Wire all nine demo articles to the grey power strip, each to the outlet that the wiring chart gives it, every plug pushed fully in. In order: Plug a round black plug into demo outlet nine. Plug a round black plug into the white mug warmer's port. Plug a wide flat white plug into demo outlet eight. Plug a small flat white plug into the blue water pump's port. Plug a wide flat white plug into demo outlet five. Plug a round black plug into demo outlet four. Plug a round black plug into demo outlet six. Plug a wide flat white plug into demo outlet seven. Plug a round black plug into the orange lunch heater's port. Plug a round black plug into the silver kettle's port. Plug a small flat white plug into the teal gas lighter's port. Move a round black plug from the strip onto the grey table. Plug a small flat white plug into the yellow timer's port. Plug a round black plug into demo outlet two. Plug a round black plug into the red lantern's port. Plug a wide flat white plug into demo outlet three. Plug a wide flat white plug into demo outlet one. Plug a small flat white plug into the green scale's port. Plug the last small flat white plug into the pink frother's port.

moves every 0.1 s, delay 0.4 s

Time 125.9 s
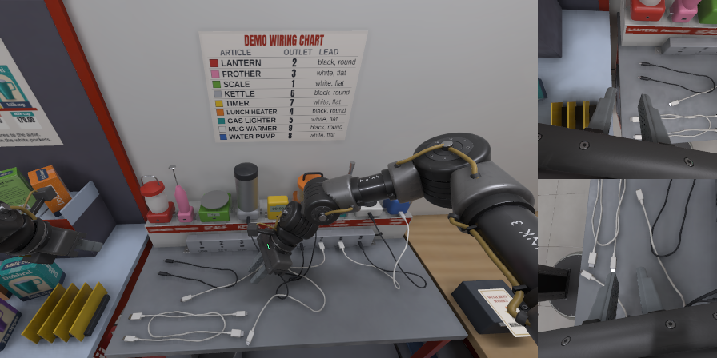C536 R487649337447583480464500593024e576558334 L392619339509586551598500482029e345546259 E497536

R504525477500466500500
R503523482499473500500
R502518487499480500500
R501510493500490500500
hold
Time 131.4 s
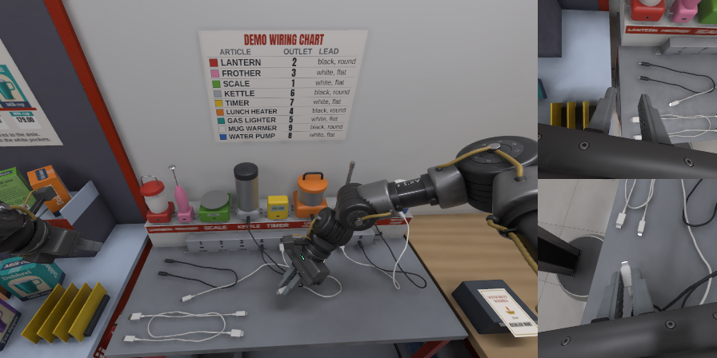C536 R508651330449582473453500589012e593558330 L392619339510586551598500482029e345546259 E497536

R534492528500536500500
R533493528500535500500
R534494528500536499500
R534495527500536499500
R533495527500535500500e506496495
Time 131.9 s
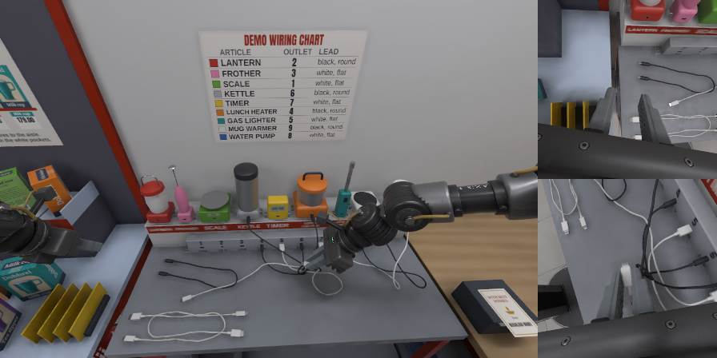C536 R527645347443582511519500598012e616557319 L392619339510586551598500482029e345546259 E497536

R532496527501535500500e501495499
R531497527501536499500e494493504
R531498526500536499500e489493508
R530499526500535499500e483491512
R529499525500533499500
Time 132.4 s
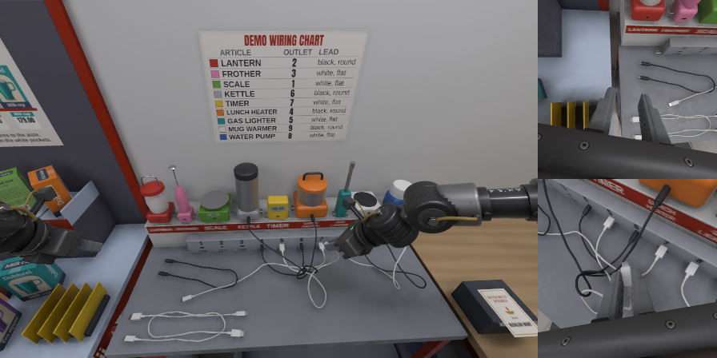C536 R544642361459582541572501570012e624556313 L392619339509586551598500482029e345546259 E497536

R523499520500526499500
R516499514500519500500
R509499507500510500500
hold
hold
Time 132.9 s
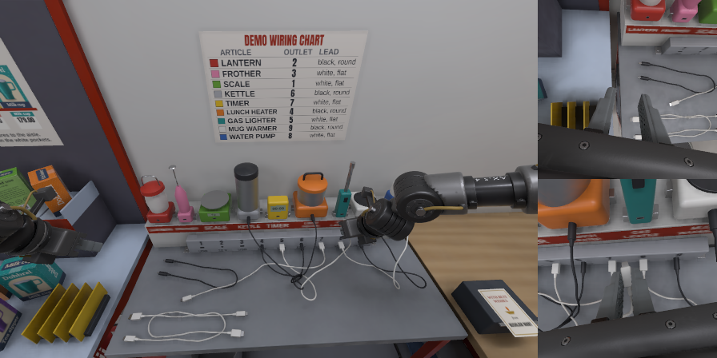C536 R559641374489582557598500518012e619553317 L392619339509586551598500482029e345546259 E497536

hold
R500504509
R499508519
R499509525
R499507525500500499500
R499503521
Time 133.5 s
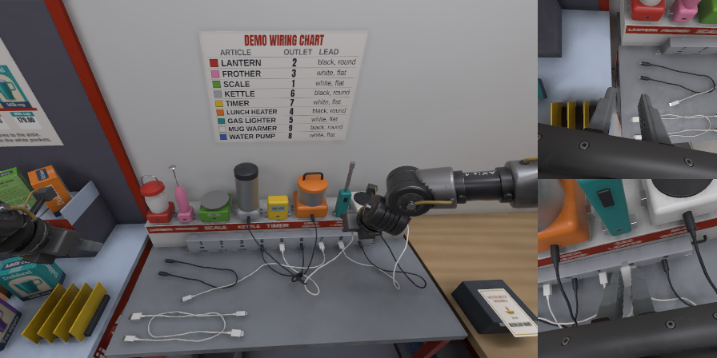C536 R562640376496582558600500506012e616552319 L392619339509586551598500482029e345546259 E497536

R499501515
R499500510
R500500508
R501500508
R501500510
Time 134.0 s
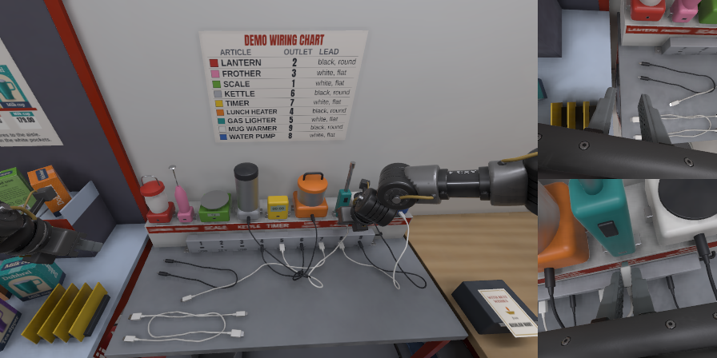C536 R561644387497582557600500506012e612555322 L392619339509586551598500482029e345546259 E497536

R500501512
R500501513
hold
hold
hold
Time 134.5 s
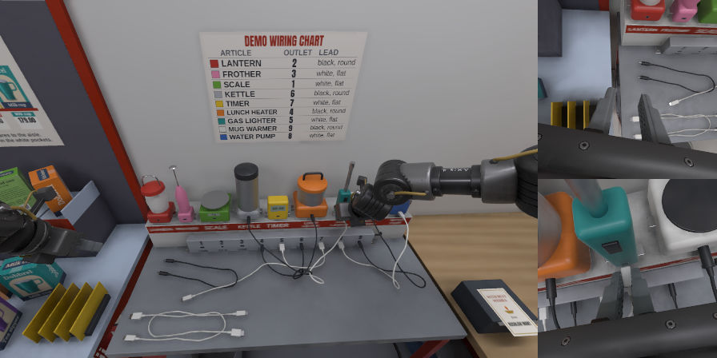C536 R561644391497582557600500507012e610556324 L392619339509586551598500482029e346546260 E497536

R500500504501500500500 L504507505499494500493
R501500500500500500511 L509514508499487500500
R500500499 L515523511499478500500
R500499498e500496500 L519528512498471500500
R501495490e503493498 L523532514498466500500e545497576
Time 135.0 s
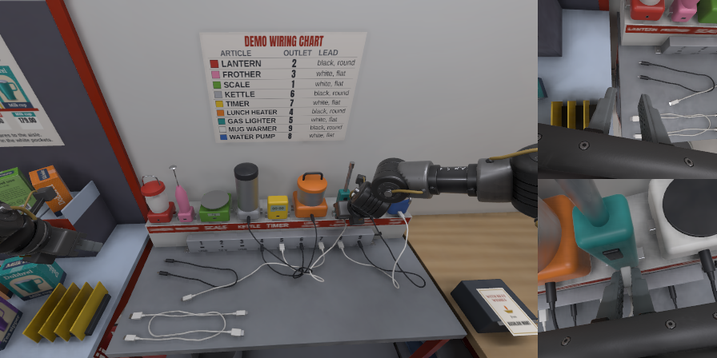C536 R561644392497583556600499506012e609556325 L392619339509586551598500483029e345546260 E497536

R503488480 L525533516498465500500e555504578
R507481465 L526535517499464500500e566508576
R512475456500498500500 L524534519499464500500e571507567
R522474449499495500500 L523533520499463500500e572513557
R532476450498493500500 L523533520499463499500
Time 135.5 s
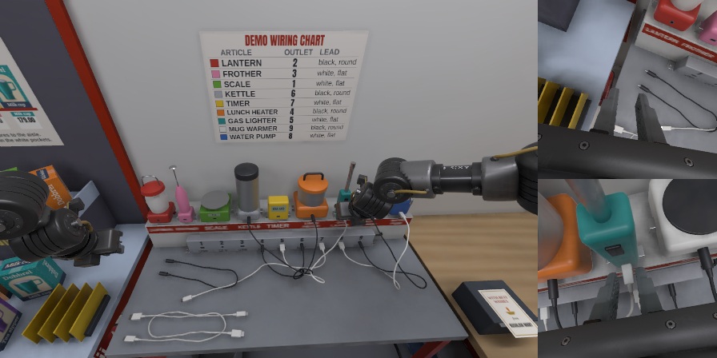C536 R561643390497583556600499506023e610554323 L399630343490587548598500520022e357543282 E497536

R540477452497491500500 L523533521499463498500
R543476456497490500500 L523534523499464498500
R545475461497490500500 L522533525499465499500e562531523
R544476468497490500500 L521532525499467499500e562533518
R536480477497492500500 L517524521500474499500e549528510
